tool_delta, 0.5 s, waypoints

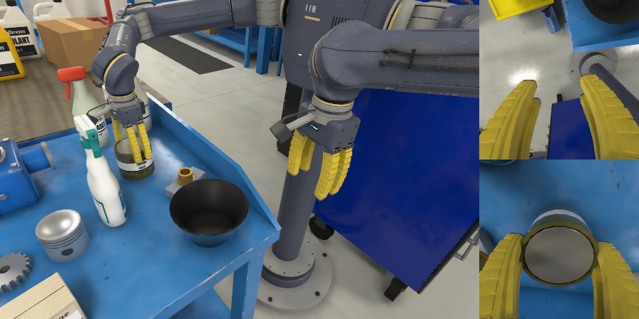R -279 474 658, 0 100 0, -68 0 73, 90. L 162 355 417, 1 100 0, -51 0 86, 57. Camera 1406, 3 60 80, 100 -5 0

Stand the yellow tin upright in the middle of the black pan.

R500497459500500500490 L499500500500500500499
